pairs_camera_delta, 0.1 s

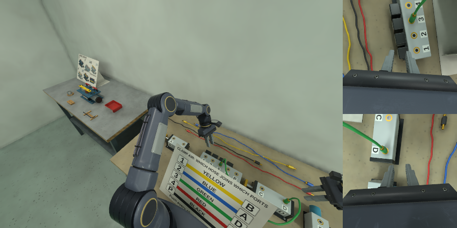R 624 370 600, -46 53 71, 41 -58 70, 26. L 240 183 805, 28 92 28, -77 39 -51, 26. Base. Camera 794, 0 -74 -68

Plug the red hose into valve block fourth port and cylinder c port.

R: position x=+11 y=-8 z=+8 rotation rx=-4.0 ry=+6.1 rz=-5.2 | L: position x=-7 y=-16 z=+18 rotation rx=+6.5 ry=-5.2 rz=+3.4 | base forward=+0 left=+0 turn_left=+0.0
